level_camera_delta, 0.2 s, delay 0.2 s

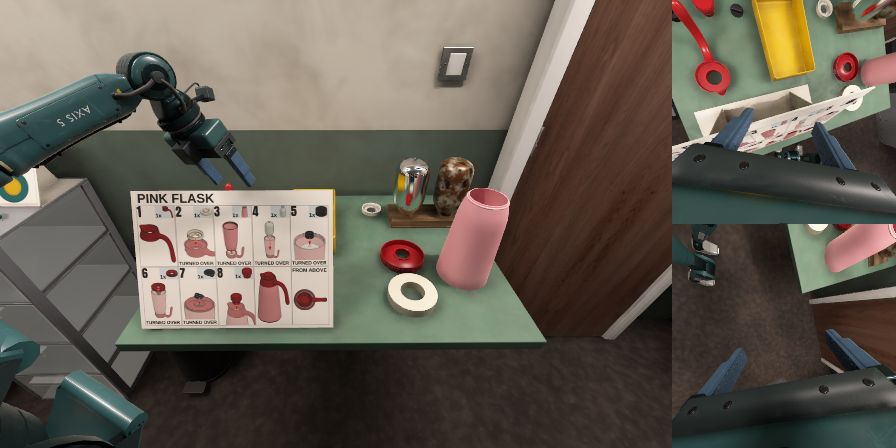R 508 210 110, -10 93 35, 4 -35 94, 110. L -208 264 511, 32 91 25, 88 -19 -44, 82. Base. Head 24 36. Camera 562, 0 59 80, 100 0 0

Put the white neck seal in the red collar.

R500500500500500500500 L500500500 B516503482
